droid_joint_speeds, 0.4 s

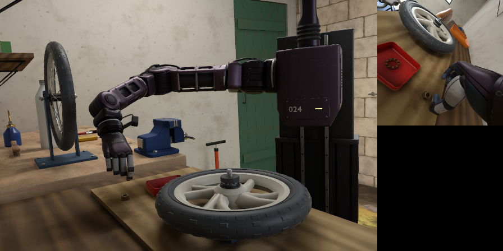R joints 102 73 -118 80 132 -55 -66, 483 -369 65, 0 1 -100, 56 83 1, 26, tips 13 13 90, 13 66 91, 5 37 63, -8 34 55, -18 33 50. Torso joints 637. Base. Camera 1036 119 278, -87 -48 -12, -48 88 -6

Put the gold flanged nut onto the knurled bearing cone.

[-0.11, -0.02, 0.02, -0.11, 0.08, 0.00, -0.15, 0.68, 0.000, 0.000, 0.000, 0.000, 0.000, 0.000, 0.000, 0.000, 0.000, 0.000, 0.000, 0.000, 0.000, 0.000, 0.000, 0.000, 0.000, 0.000, 0.000]
